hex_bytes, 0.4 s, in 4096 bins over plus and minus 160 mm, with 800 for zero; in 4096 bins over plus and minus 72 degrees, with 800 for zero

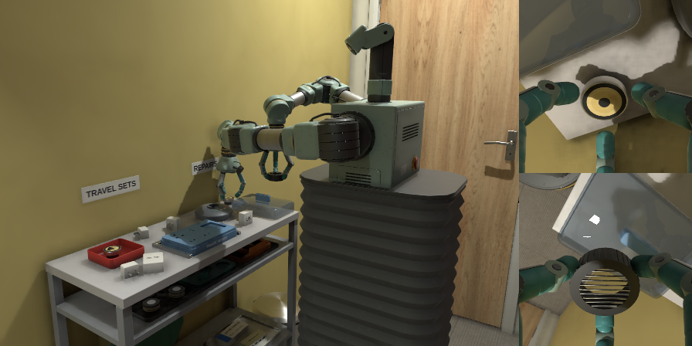R 59 337 1486, 0 100 0, -86 0 51, 51, tips 0 -34 146, 29 16 146, -30 16 146. L -120 429 1561, -4 100 3, -48 0 -88, 52, tips 0 34 147, 29 -17 146, -29 -17 146. Base. Camera 472, 0 22 98, 100 0 0

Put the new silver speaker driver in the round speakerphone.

800800800800800800BF180080080080080080080080080080A7FE86A800800800A1D800800800800800800800800800800800800
